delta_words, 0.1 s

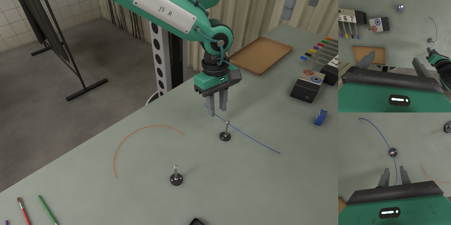R 111 451 442, 9 98 -18, -88 0 -47, 30. L 323 230 577, 0 100 0, -80 0 -59, 110. Base. Camera 1347, -5 72 70, 100 6 0

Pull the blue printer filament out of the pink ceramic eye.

R left 3 down 14 near 3 L right 0 tipaway 0 B500500500
